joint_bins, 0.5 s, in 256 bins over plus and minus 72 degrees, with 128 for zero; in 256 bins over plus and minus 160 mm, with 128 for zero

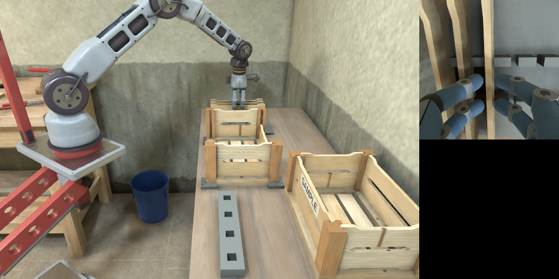R joints 24 49 76 7 51 118, 934 -261 57, 9 6 -99, -82 -56 -11, 13, tips 18 -14 147, 18 14 146, -18 14 147, -18 -15 147. Torso joints 377. Base. Camera -168 -869 522, 73 51 -46, 57 -82 -1

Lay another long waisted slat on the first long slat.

128 129 128 128 127 128 24 128 128 128 128 127 128 128 126 128 128 129 128 128 128 128 128
